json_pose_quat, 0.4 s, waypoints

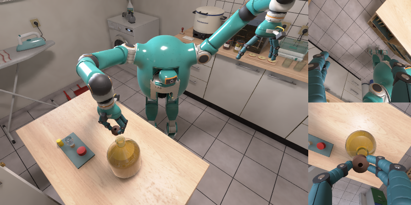R 574 -246 1116, -1 3 -100, 23 97 3, 28, tips 0 -22 145, 12 22 146, -12 23 146. L 349 369 1325, 0 0 -100, 0 -100 0, 126, tips 0 75 145, 12 -74 147, -12 -74 147. Base. Camera 985 -88 1668, -72 1 -70, 2 100 0
{"right": {"position": [0.574, -0.246, 1.116], "rotation": [0.005, -0.117, -0.993, -0.014], "gripper": 0.028, "thumb": [0.000, -0.022, 0.145], "index": [0.012, 0.022, 0.146], "middle": [-0.012, 0.023, 0.146]}, "left": {"position": [0.349, 0.369, 1.325], "rotation": [0.000, 1.000, 0.000, 0.001], "gripper": 0.126, "thumb": [0.000, 0.075, 0.145], "index": [0.012, -0.074, 0.147], "middle": [-0.012, -0.074, 0.147]}, "base": [0.000, 0.000, 0.000]}

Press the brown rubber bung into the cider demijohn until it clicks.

{"right": {"position": [0.578, -0.234, 1.116], "rotation": [0.003, -0.117, -0.993, -0.015], "gripper": 0.013, "thumb": [0.000, -0.003, 0.137], "index": [0.012, 0.007, 0.141], "middle": [-0.012, 0.007, 0.141]}, "left": {"position": [0.348, 0.369, 1.326]}}
